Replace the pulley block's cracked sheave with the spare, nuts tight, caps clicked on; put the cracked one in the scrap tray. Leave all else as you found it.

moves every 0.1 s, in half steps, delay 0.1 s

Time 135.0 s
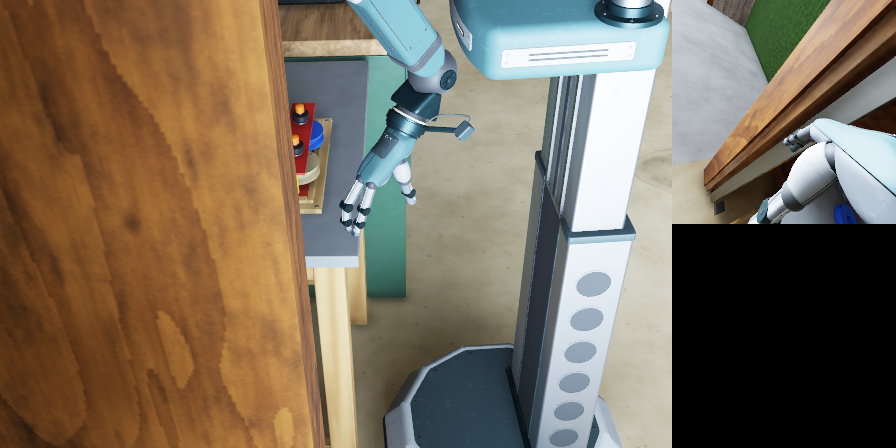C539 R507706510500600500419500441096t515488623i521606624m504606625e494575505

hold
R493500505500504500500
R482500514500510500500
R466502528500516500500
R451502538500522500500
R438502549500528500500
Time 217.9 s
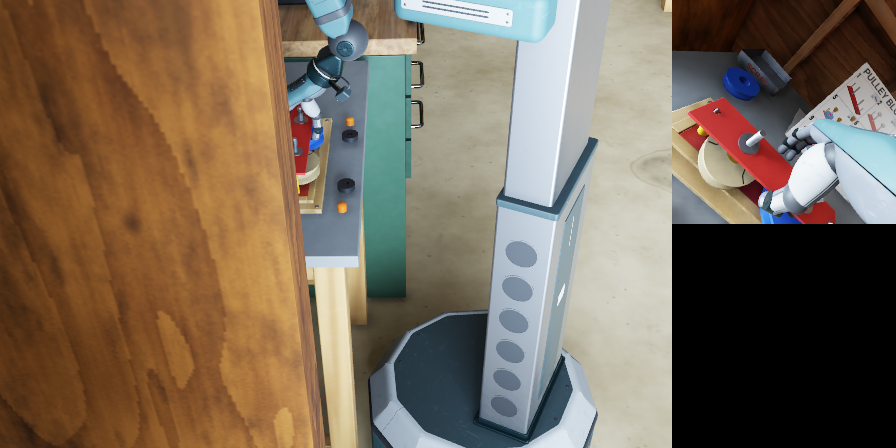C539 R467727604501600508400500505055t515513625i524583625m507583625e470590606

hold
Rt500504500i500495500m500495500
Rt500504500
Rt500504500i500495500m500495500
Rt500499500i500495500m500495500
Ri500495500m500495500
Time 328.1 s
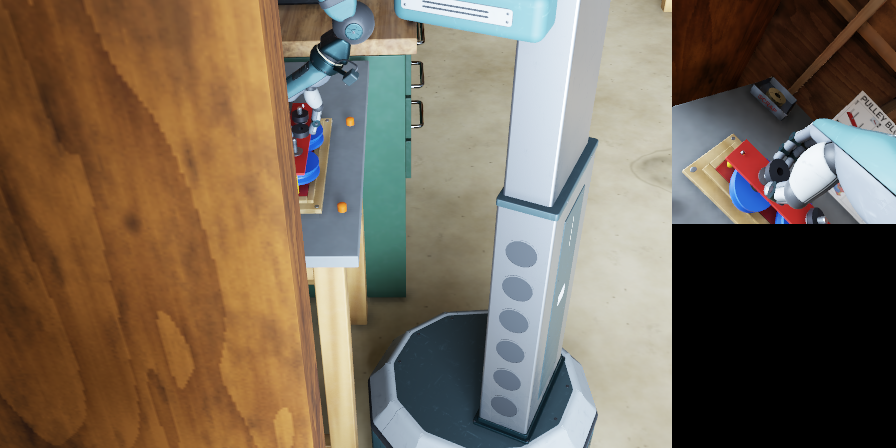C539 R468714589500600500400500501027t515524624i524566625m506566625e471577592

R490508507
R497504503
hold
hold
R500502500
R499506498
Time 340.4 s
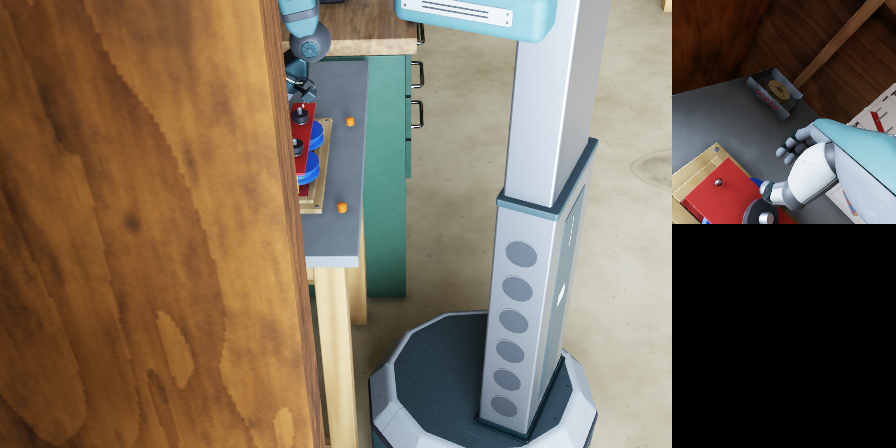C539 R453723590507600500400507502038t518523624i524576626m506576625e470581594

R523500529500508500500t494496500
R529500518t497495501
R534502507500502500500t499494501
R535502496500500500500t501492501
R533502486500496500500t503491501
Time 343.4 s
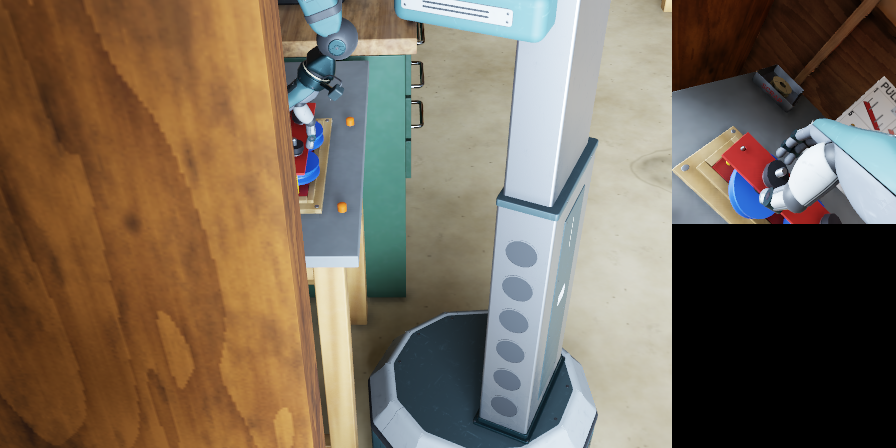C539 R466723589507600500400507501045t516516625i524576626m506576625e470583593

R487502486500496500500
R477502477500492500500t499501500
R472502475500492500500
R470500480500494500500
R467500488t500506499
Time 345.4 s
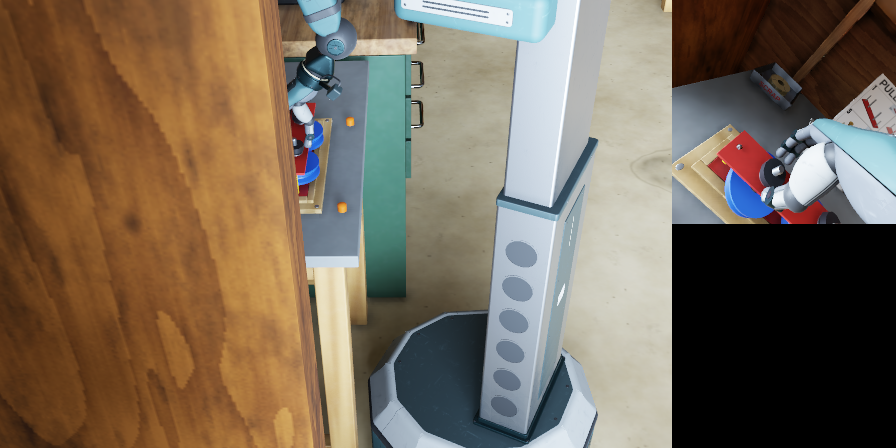C539 R466724589507600500400507501044t515517624i524576626m506576625e470584593

hold
hold
R499500498504494500500
R501500497509486500500
R501500497512478502500
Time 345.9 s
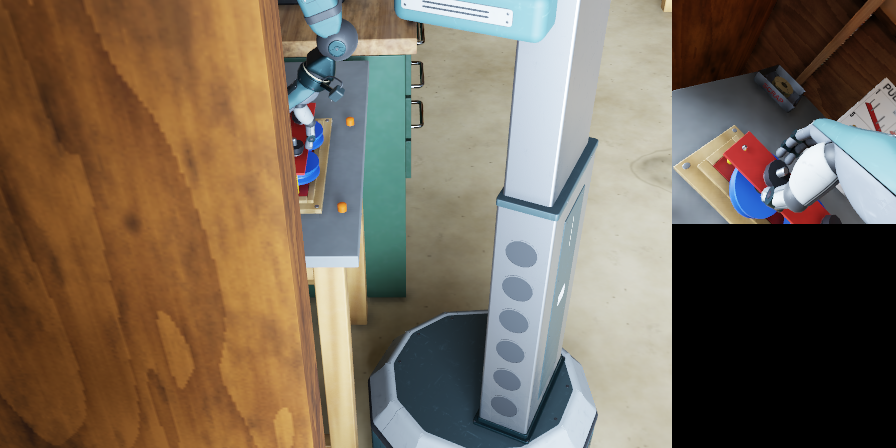C539 R466724589507600503400507497044t515517624i524576626m506576625e470584592

R503500497516474502500
R503500497519470503500
R503500497519468505500
R503500497520468507500
R505500496520468507500
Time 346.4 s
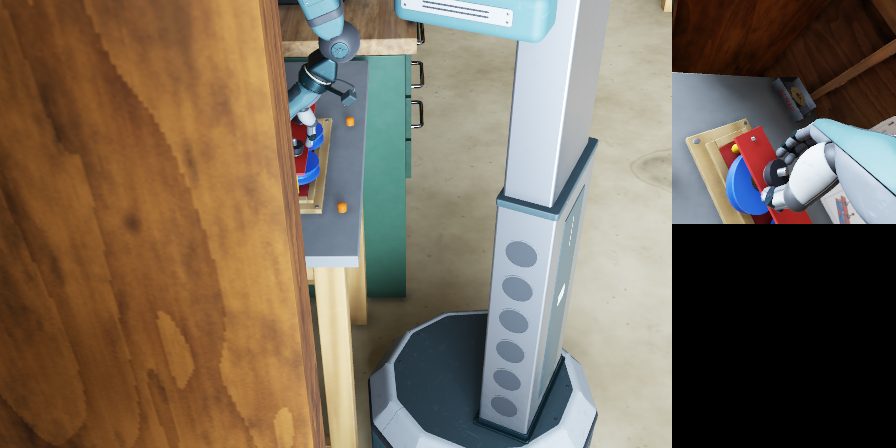C539 R466724589500598520404506471044t515517624i524576626m506576625e470584590

R505500496518470507500
R505500496517472508500
R505500496514480507500
R506500498509486505500i500497499
Ri500496499
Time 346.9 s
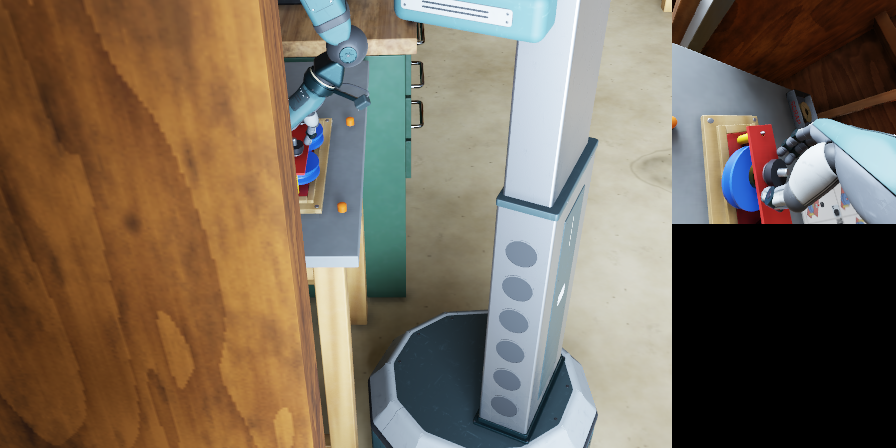C539 R466724589488594532412505453046t515517624i524579626m506576625e469587588

Ri500495499
R504500498500500500500i500494499
Ri500493499
hold
Rt500505500i500498500m500495500
Ri501500500
Rt500505500m501495500
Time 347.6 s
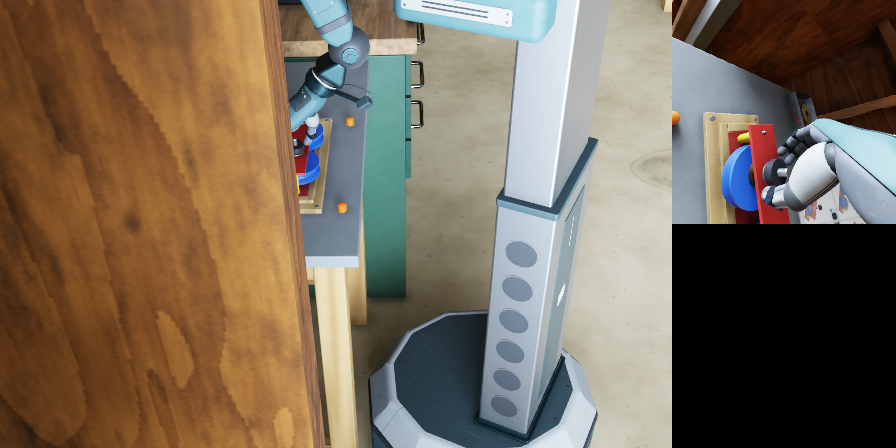C539 R466724589487594532413505452041t515520625i523580625m506572625e469587588

Rt500504500m501495500
Rt500504500i500499500m500495500
Rt500504500i500499500m500495500
Rt500504499i500498500m500498499
Rt501513496i499492499m500494497
Rt502523493i499487499m499490496
Rt502525492i499486498m499488495
R501498497497502499500i499485498
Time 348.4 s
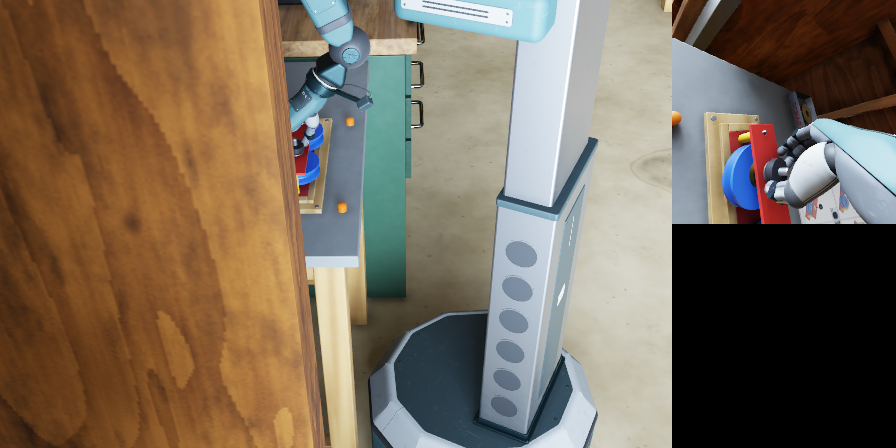C539 R467724589488594532413505452033t515526624i523580625m506567625e469588588

R498498501489518494500m500489496
R496496502476536489500
R497496503471546489500i500487498
R497498503470548491500
R495498504469550494500
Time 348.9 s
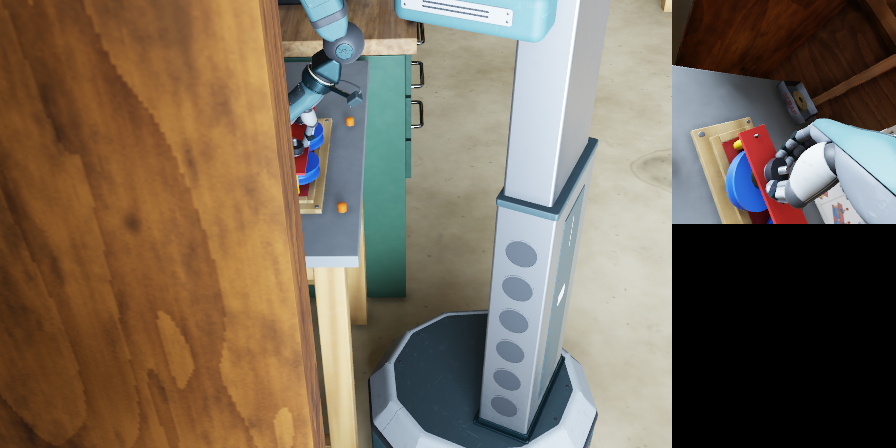C539 R467724589501599515402505478027t514527624i523570624m506567625e470585591

R495498504470552496500
R498498505469552498500
R498500505468552503500t505523493m499487496
R500500504469550505500
R500500504468550507500
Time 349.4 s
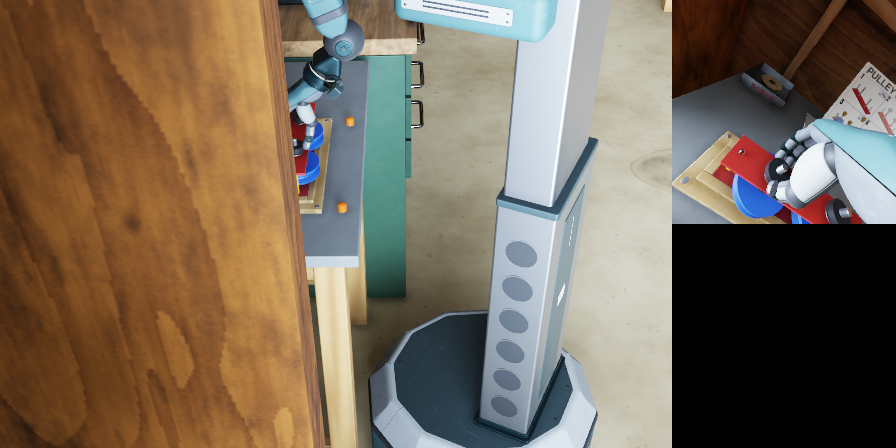C539 R467724589502599486403505522026t513527624i523569624m505567625e470586595

R501502506467550510500
R502502506471546513500
R501502502480528509500t506523493
R498500501491512504500
hold
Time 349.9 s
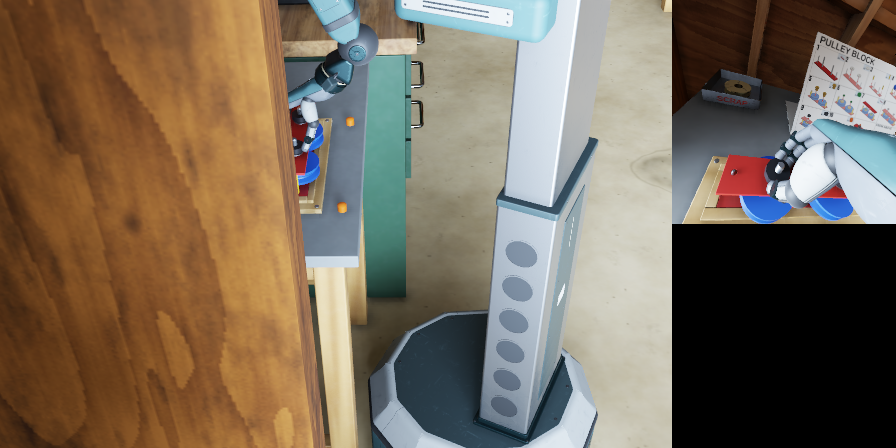C539 R467723590488594468413505549026t513527624i523569624m505567625e469591597

hold
Rt505518495i499498500m500491497
Rt502506499i500499500m500497499
Rt500499500i500501500m500501500
Rt500497500i500503500m500503500
Rt500496500i500505500m500505500
Rt502493500i500505501m500507501
Rt503493500i501502501m501505501
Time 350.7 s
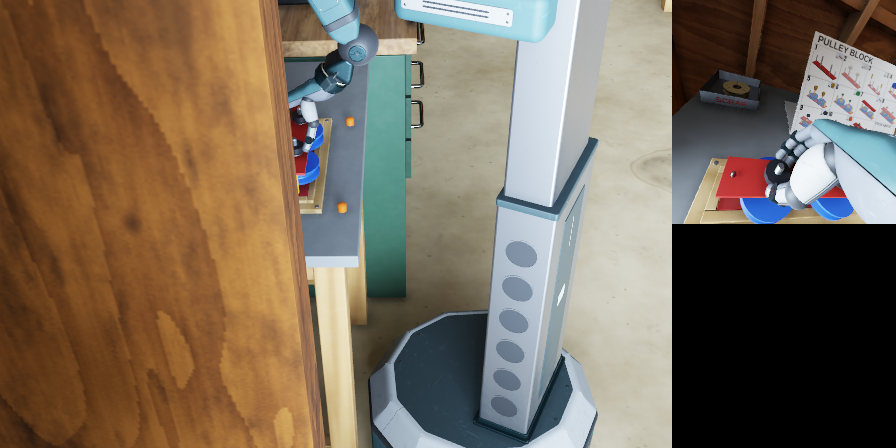C539 R467723590487594468413505549035t512522624i523573625m505571625e469591597

Rt502497500
R500502500502496499500m501502500
R498500496517478493500m500502500
R495500493529456487500i500501500m500503500
R494498492536444487500m500502500
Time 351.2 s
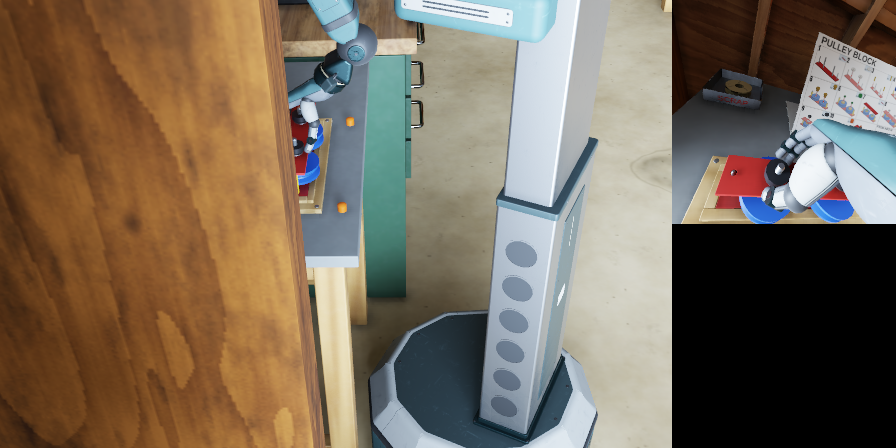C539 R467724590493596474408505540042t515518624i524575625m506575625e469588596

R497498493537442490500m500500501
R497498493537440495500m500499500
R499500492536440498500
R500500491536440502500
R503500492535440506500
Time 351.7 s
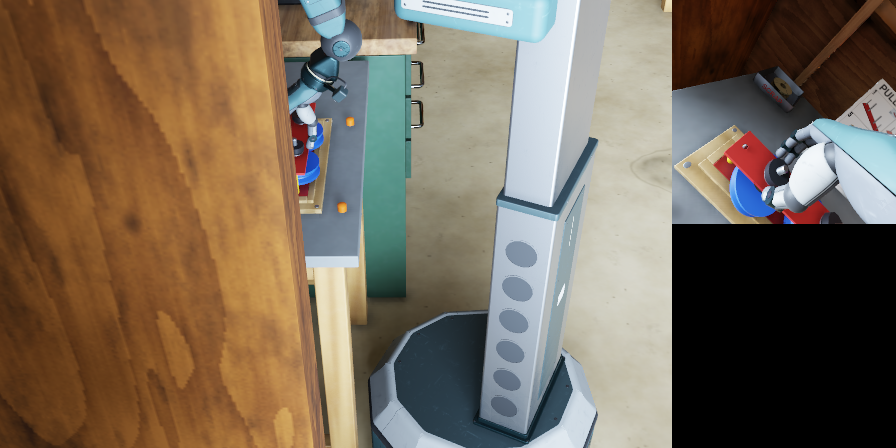C539 R466724589504600508401505490043t515518624i524576625m506575625e470584591

R506500493537442510500
R506502493534446514500
R505502496522466510500
hold
R500502500
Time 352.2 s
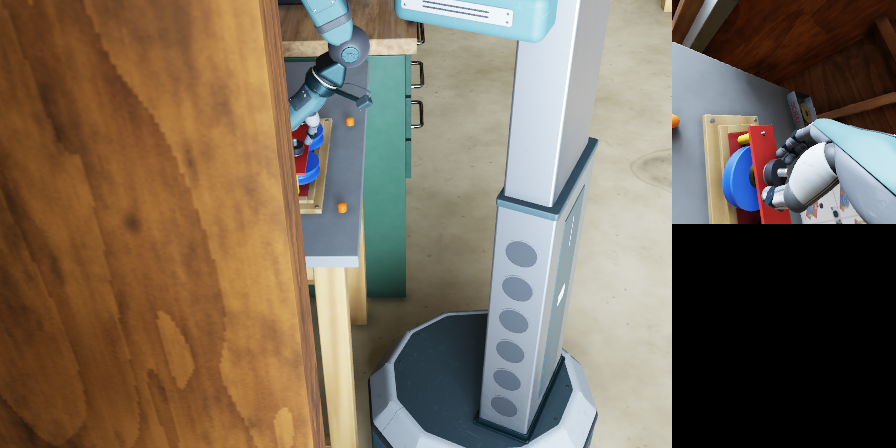C539 R467723589487594532413505451043t515518624i524576625m506575625e469587587

hold
Rt500505500i500495500m500495500
hold
Ri500495500m500495500
Rt500504500i500495500m500495500
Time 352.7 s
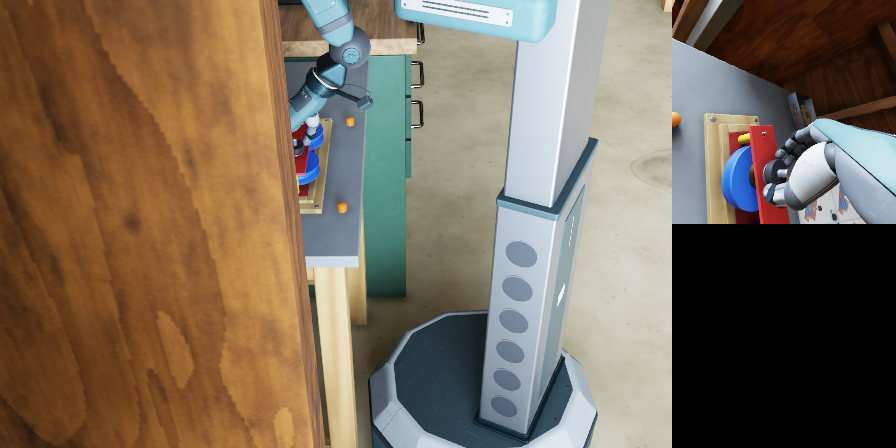C539 R466723588487594532413505451034t515522624i523571625m506570625e469587587

Rt500499500i500495500m500495500
Ri500495500m500498500
Rt501505499i500498499m500498499
Rt501515497i500494498m500494497
Rt502524494i499490497m500489496
Ri499489497
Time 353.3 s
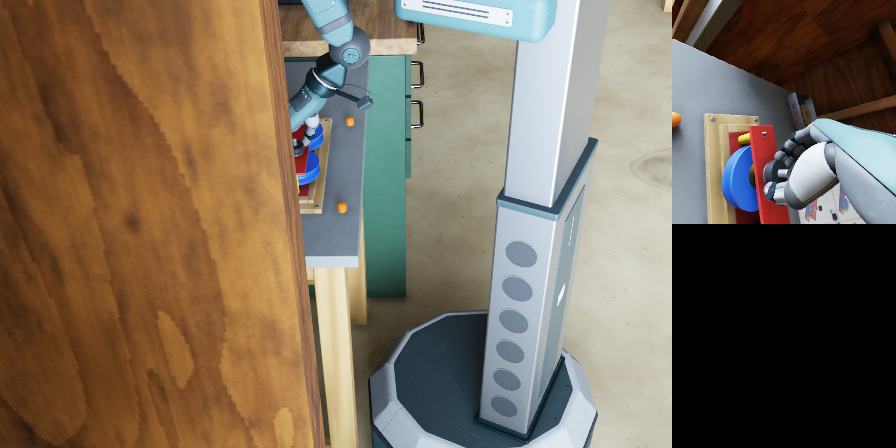C539 R467724589487594532413505451028t515524624i524568625m507567625e469587587

R501500502499502498500t502518495i499490498m499491497
R499500503489518494500i499491498
R498498505476536489500t501516496
R496498506469548489500t502517496
R497498508470550491500t504520494i498490497m500490496
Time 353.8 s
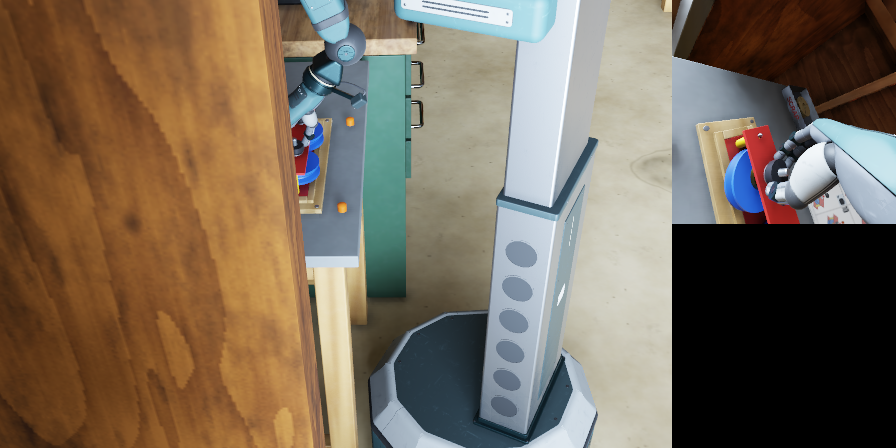C539 R466724589499598520405505470027t512525624i524567625m506567625e470585590

R497498508469550494500t506523493i498489497m500489496
R499498507470550496500t507524493
R500498509470550500500i498489497
R501500508470550502500t509524493
R501500508469550505500
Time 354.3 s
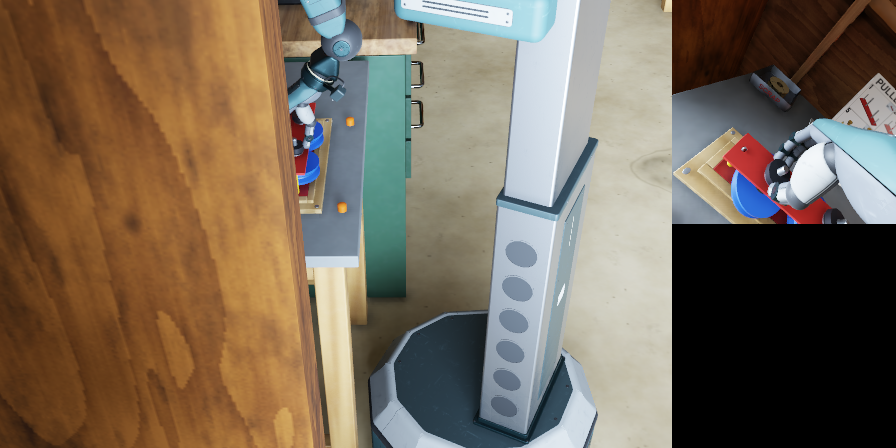C539 R466724589504600492401505513026t510526624i524566625m506567624e470585594

R503500507468550507500
R505502507468550512500t512523493
R505502507471546513500
R504502505480530509500
Rt515523493i498489496m499488496
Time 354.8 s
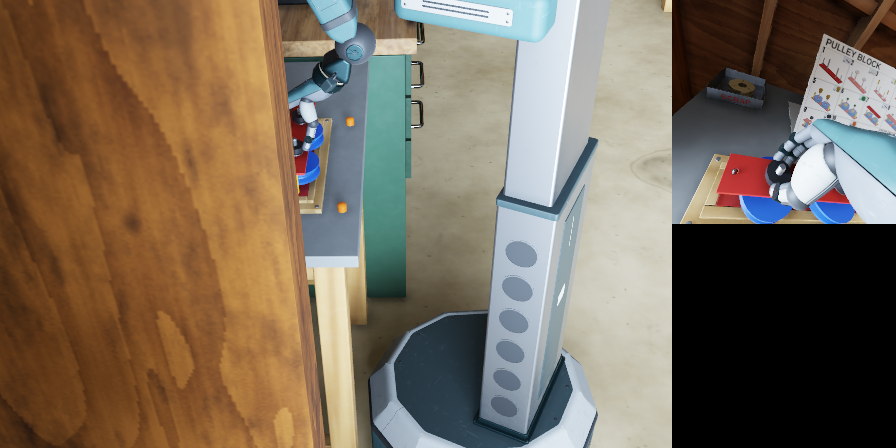C539 R467723589488594468412505548025t508527623i524566625m507567624e469591597

hold
hold
Rt509512497i499494498m500493498
Rt499500500i500500501m501500500
Rt500498500i500502500m500502500
Rt500496500i500504500m500504500
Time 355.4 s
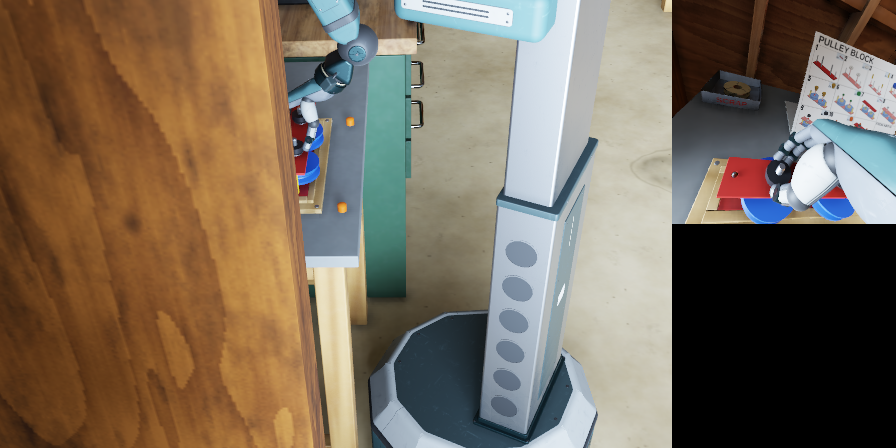C539 R467723589487594468413505549028t507525623i524568626m507569625e469591597

Rt503492500i500509499m500508500
Rt506492501i500508500m500508501
Rt506495501m500504500
R501500502t504499501m500502501
Rt502500500
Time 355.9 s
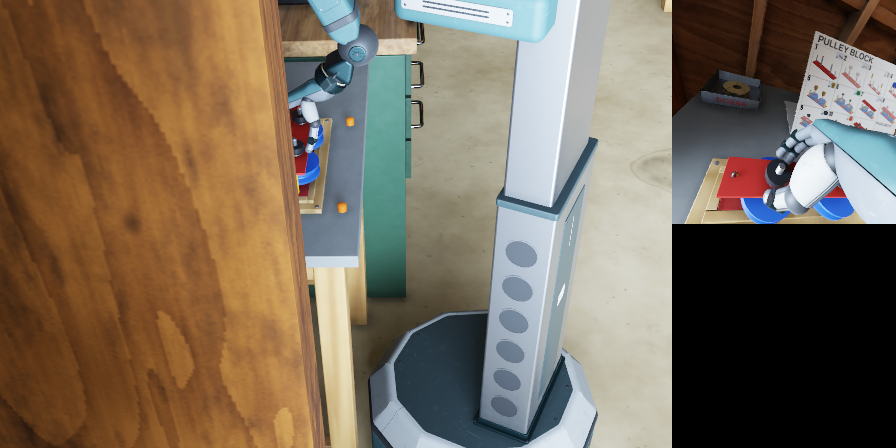C539 R467724590487594468413505549045t514517624i524576625m507576625e469591597

Rm499501501
Rt501500500
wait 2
R497500497517478493500
R495500493531454487500
R494500492538442486500
R496498491537442490500
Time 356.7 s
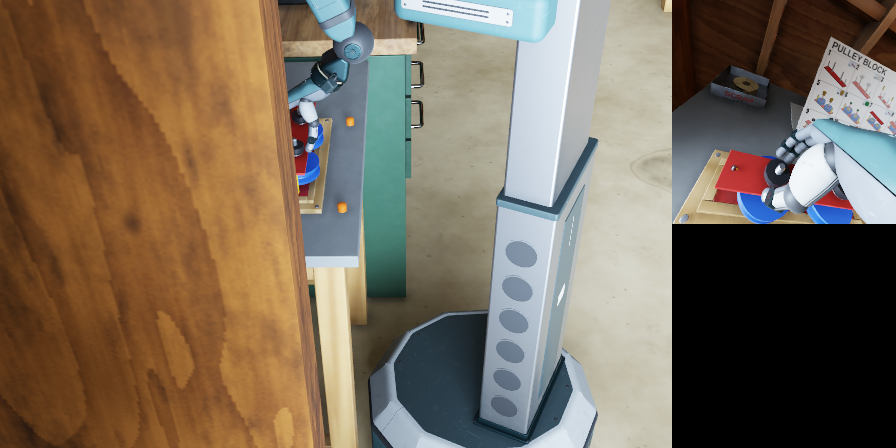C539 R467724590498598480405504531045t515517624i524577625m506577626e469587595

R497498493537442495500
R499500492536440498500m501500500
R500500491536440502500
R502500490535440506500
R506500493537442510500
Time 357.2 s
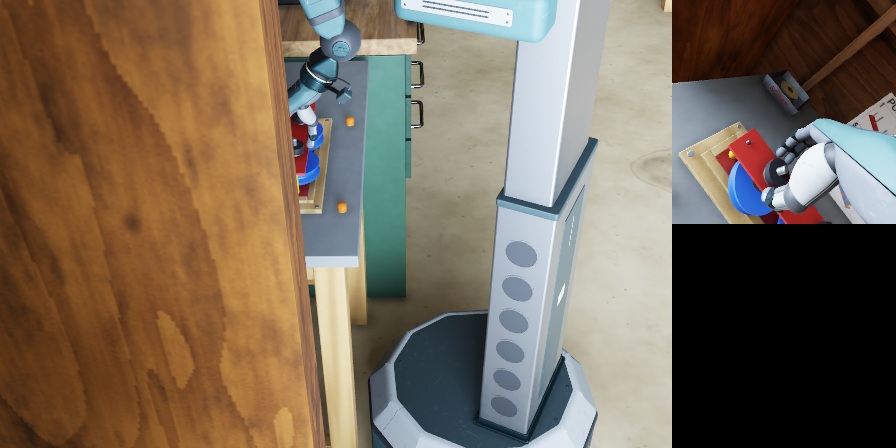C539 R466724589502599514402505479045t515517624i524577625m507577626e470585590

R506502493534446514500
R505502496522466510500
hold
hold
hold
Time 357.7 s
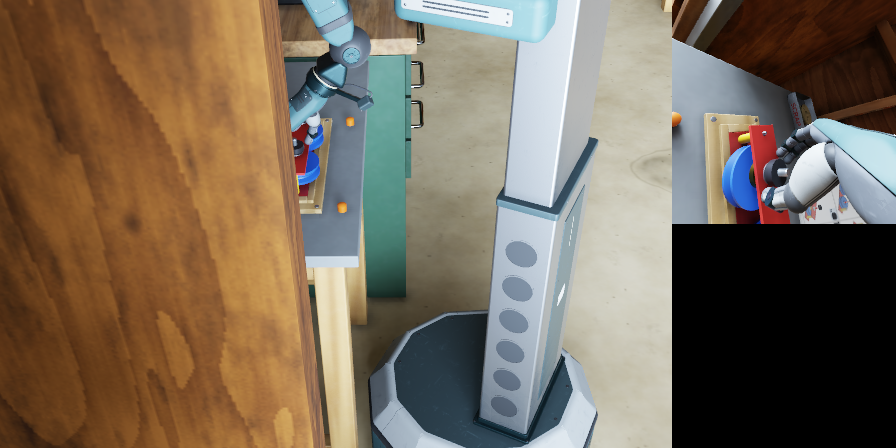C539 R467723589487594532413505451045t515517624i524577625m507577626e469587587

Rt501505500i500495500m500494499
hold
Ri500495500m500495500
Rt500504500i500495500m500495500
Rm500495500
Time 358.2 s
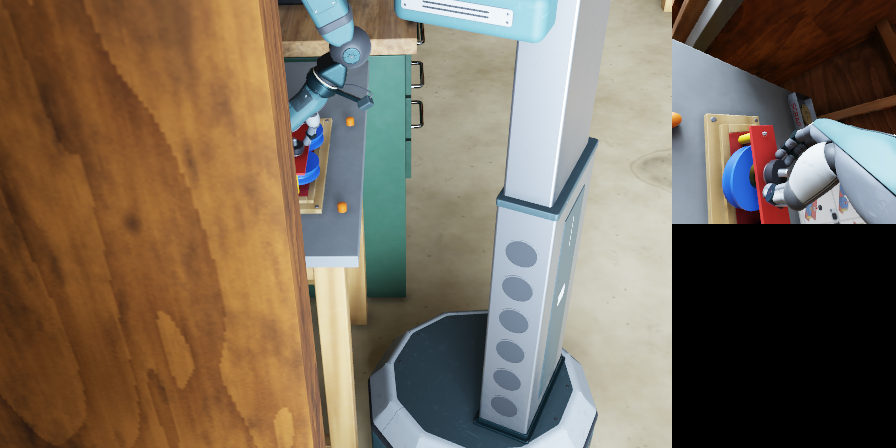C539 R467723589487594532413505452034t515522624i524571625m507570625e469587587

Rt500499500i500495500m500495500
Ri500495500m499500500
Ri500495500m500501500
Rt500506499i500498499m500497499
Rt501516497i499494498m500492497
Rt502524494i498489497m499487496
Rt502522494m499489496
R499500503494510496500i499489497m500489496
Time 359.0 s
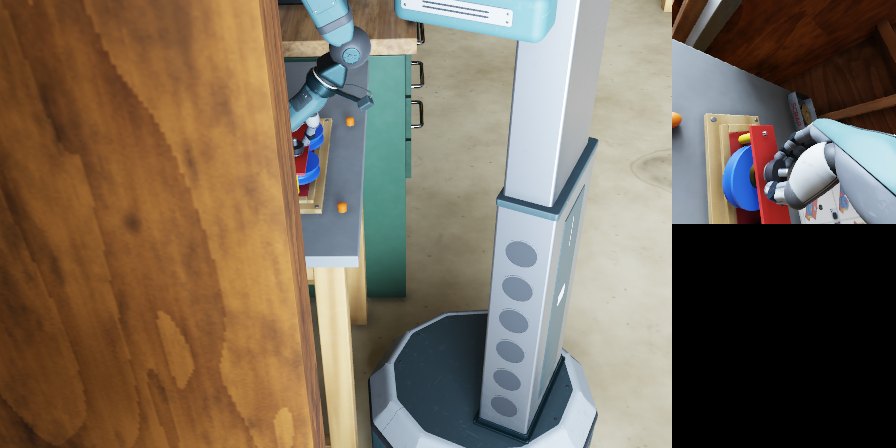C539 R467724589488594532413505452027t514524624i523567625m506566625e469587587

R497500503483528490500t503522494i499488497m500488496
R496498506473542488500t504525492i499487496m500487495
R497498508469548489500
R497498508471550493500t507525492
R498498510470550496500
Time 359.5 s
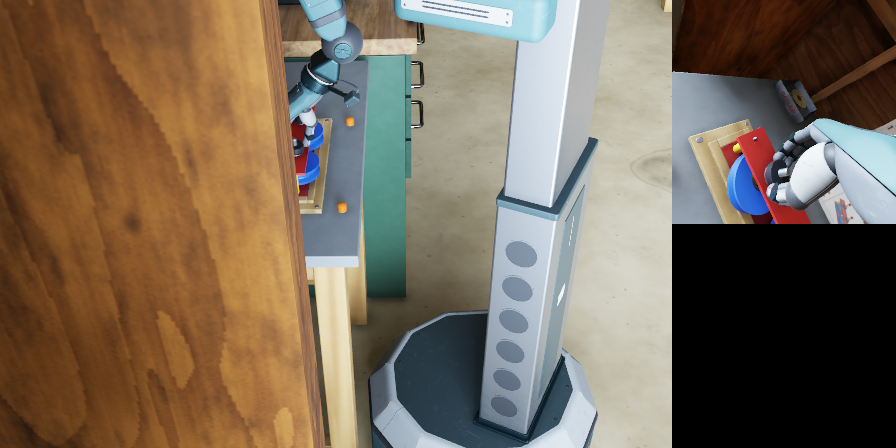C539 R467724588503599512402505483026t511525624i525564625m507567625e470584591

R498500512471552497500
R499500513470552500500t509524493i498491497m498485495
R502500514468552503500
R504502514470552506500
R506502513469550509500t512524492
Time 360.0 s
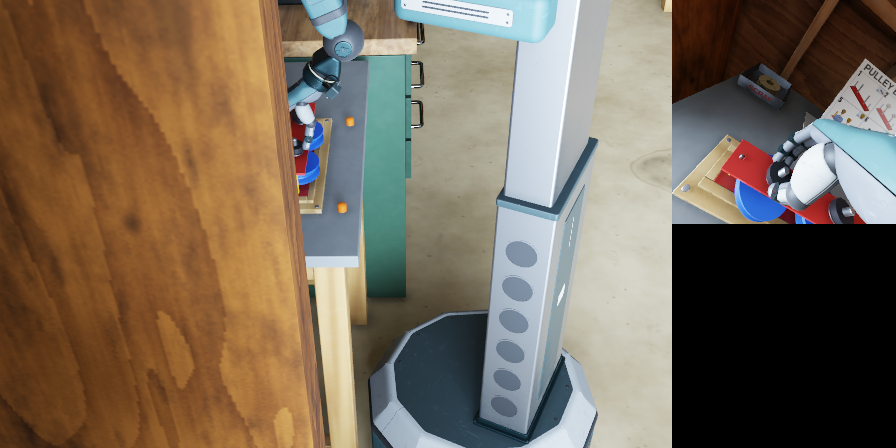C539 R466723588500599483403505525025t510525624i525563625m507568625e469586595

R506502515468550512500
R507504512474540509500
R507502510487522506500t514525492i497492497
R504502509496508502500
R504502509t515524493i497491497m498482493
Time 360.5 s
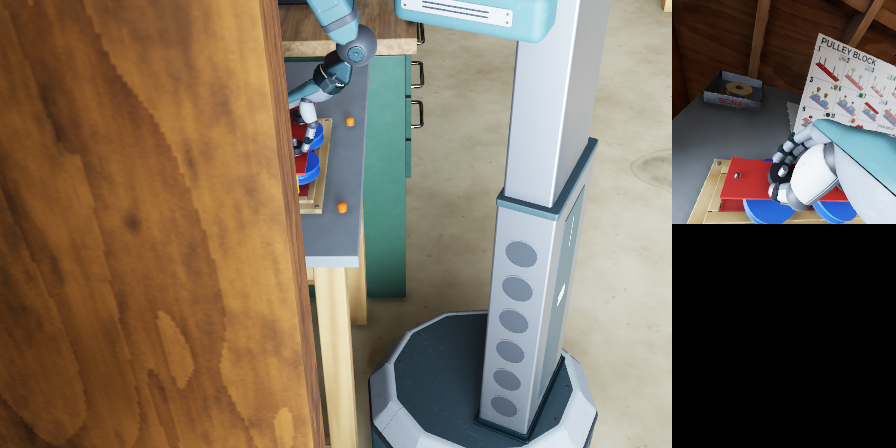C539 R466723589487594468412504548026t510526623i524563625m507569626e469591596

hold
Rt508512497i499495498m499491497
Rt499500500i500500499m501500500
Rt499498500i500502500m500502500
Rt500496500i500504500m500504500
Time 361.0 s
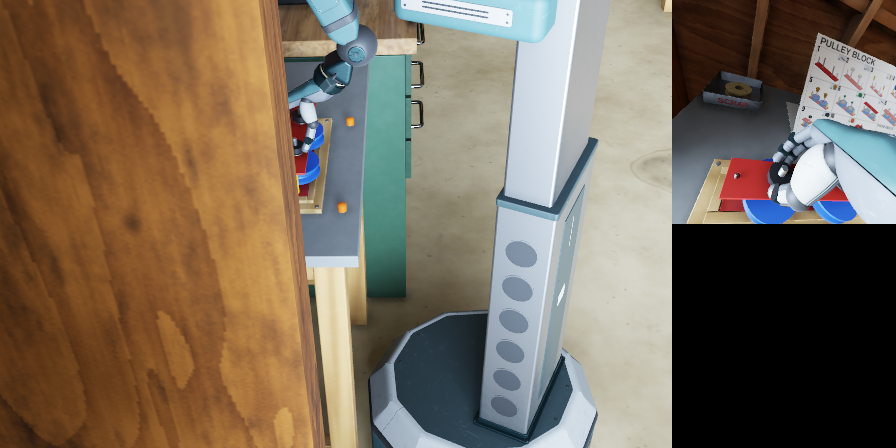C539 R466723589487594468413505548030t509523623i525566625m507571626e469591597

Rt502493500i500510500m500508500
Rt504493501i499511500m499508500
Rt504496501i499508501m499507500
Rt503499501i499502501
Rt502501500
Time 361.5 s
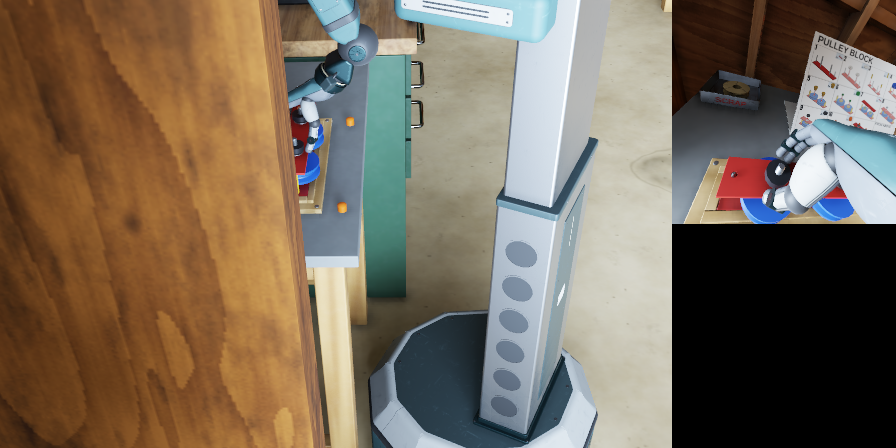C539 R467723590487594468413505549046t514517624i524577626m506579625e469591597

Ri500499500
Rm499501501
Rt501500500m499500500
hold
R500492500t501505500i500494500m500496500
R502472499
R503458497500498500500t500504500m501496500
R505458491502494499500t500503500m501495500
R510470483507486497500
